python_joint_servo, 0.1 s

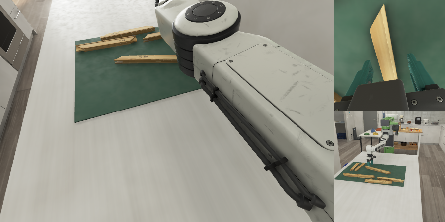R joints -11 85 79 27 -78 -91 93, 1009 -81 64, -1 0 -100, -95 32 0, 66. Torso joints 434. Base. Camera 509 171 428, 52 -19 -83, -34 -94 0
arm.servo_j([-0.191, 1.482, 1.386, 0.471, -1.368, -1.580, 1.621])
arm.gripper.move(0.066)
torso.move(0.434)
base.move(0.000, 0.000, 0.000)

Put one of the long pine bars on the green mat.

arm.servo_j([-0.176, 1.485, 1.386, 0.445, -1.364, -1.572, 1.642])
